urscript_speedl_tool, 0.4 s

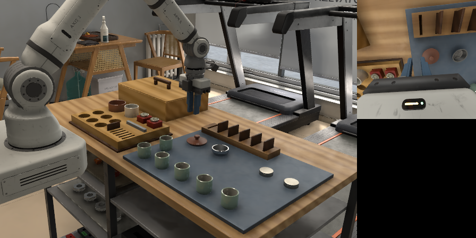R 62 441 1265, -1 100 0, 66 1 -75, 22. Base. Camera 554, 1 35 94, 100 -2 0

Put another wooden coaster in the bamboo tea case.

speedl(in_tool([0.163, 0.135, 0.020, 0.00, 0.00, 0.00]), a=5)
rq_move(205)
set_base([0.000, 0.000, 0.000])
